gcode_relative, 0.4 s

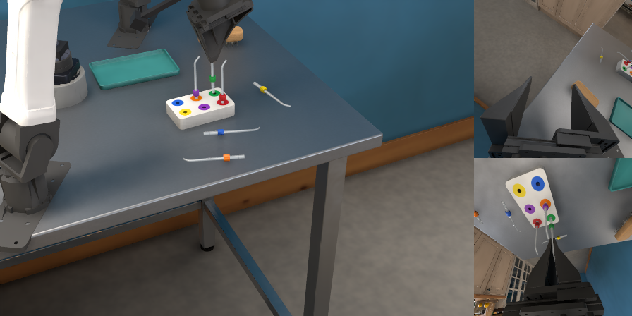R 287 5 101, 29 17 -94, -50 86 1, 3. L 302 359 122, 68 -42 -60, -49 -87 5, 75. Camera 480 -1009 644, -12 80 -60, 99 14 0

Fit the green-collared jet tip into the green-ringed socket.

T1 G91 G1 X1.1 Y1.4 Z0.3 A0.3 B-0.1 C0.1 S0.0
